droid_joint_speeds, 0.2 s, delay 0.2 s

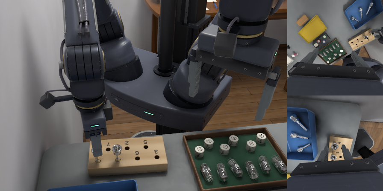R joints -42 51 -5 77 -13 66 84, 461 88 92, 0 0 -100, -64 -77 0, 44. L joints 2 5 -3 79 -20 94 -7, 399 356 296, 0 0 -100, 0 -100 0, 110. Torso joints 413. Camera 816 463 605, -67 -45 -59, -55 83 0

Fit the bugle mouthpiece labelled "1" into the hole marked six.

[0.02, 0.05, -0.01, 0.04, -0.01, -0.09, 0.00, 0.60, 0.00, 0.00, 0.00, 0.00, 0.00, 0.00, 0.00, 0.00, 0.000]
